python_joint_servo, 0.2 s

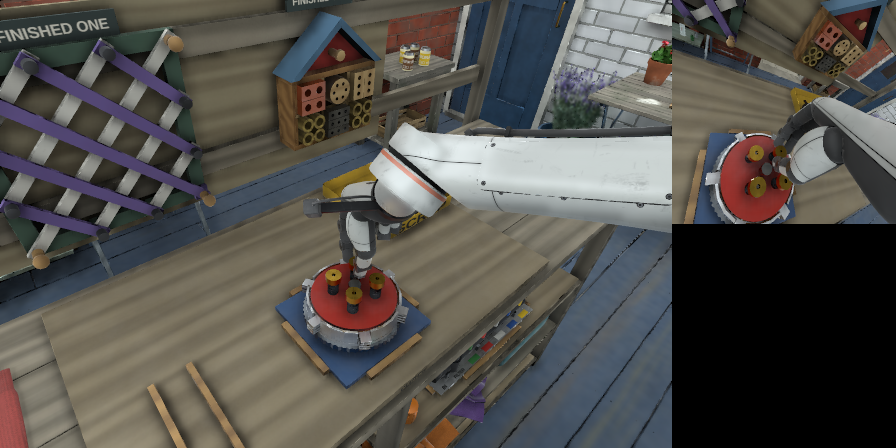R joints -10 -3 113 -47 53 45, 598 30 127, 0 2 -100, 86 -51 -1, 15, tips 21 48 176, 34 85 178, 9 84 178, -14 59 80, -31 59 73. Torso joints 403. Base. Camera 238 390 614, 59 -51 -63, -63 -77 3
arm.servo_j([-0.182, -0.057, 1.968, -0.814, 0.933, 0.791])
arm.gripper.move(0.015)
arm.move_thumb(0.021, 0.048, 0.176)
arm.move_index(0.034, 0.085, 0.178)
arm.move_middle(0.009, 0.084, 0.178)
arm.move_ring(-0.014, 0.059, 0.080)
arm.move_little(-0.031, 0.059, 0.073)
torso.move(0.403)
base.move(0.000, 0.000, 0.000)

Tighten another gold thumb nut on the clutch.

arm.servo_j([-0.254, 0.013, 1.893, -0.994, 1.177, 1.058])
arm.gripper.move(0.001)
arm.move_thumb(0.026, 0.082, 0.163)
arm.move_index(0.031, 0.066, 0.171)
arm.move_middle(0.008, 0.067, 0.169)
arm.move_ring(-0.014, 0.061, 0.079)
arm.move_little(-0.030, 0.059, 0.072)
